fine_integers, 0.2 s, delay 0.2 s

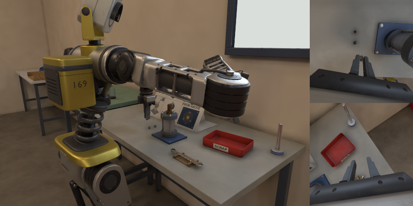R 362 -375 199, 37 -18 -91, -44 -90 0, 32. L 366 111 88, 0 0 -100, -27 -96 0, 12. Base. Camera -364 -765 473, 64 72 -26, 74 -67 -2
36187,-37522,19871,29079,-6720,6189,3245,36560,11091,8773,-31093,4349,83,1220,0,0,0

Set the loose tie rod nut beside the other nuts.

36181,-37530,19876,29075,-6695,6178,3245,35879,13677,2976,-29664,10281,101,0,-4,-2,-1
